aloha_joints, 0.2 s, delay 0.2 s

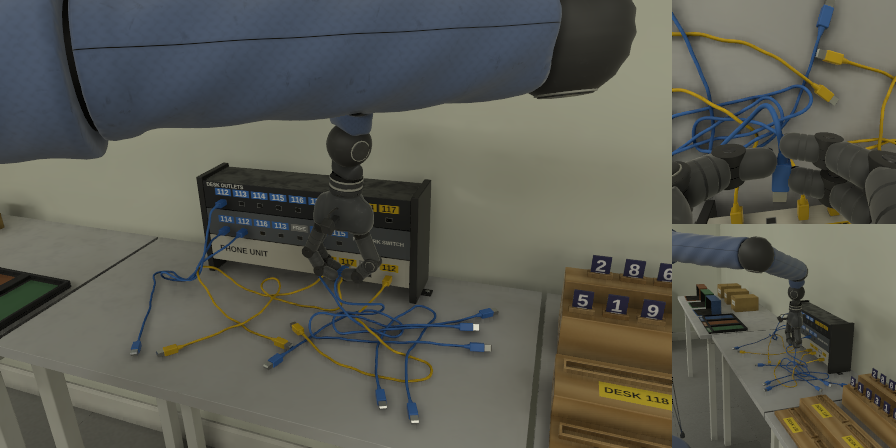R joints 93 61 -107 110 -69 -1 56, 692 -389 117, 5 12 -99, 15 98 13, 5, tips 0 -17 159, 15 6 160, -15 14 161. Torso joints 723. Base. Camera -197 -680 624, 87 29 -39, 30 -95 -4
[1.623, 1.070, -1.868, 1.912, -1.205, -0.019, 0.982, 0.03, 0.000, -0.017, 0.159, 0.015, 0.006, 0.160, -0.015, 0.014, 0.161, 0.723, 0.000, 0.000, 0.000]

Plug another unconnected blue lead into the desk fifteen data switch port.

[1.635, 0.940, -1.864, 1.794, -1.206, 0.054, 0.925, 0.00, 0.000, 0.000, 0.149, 0.015, -0.006, 0.152, -0.015, -0.001, 0.153, 0.722, 0.000, 0.000, 0.000]
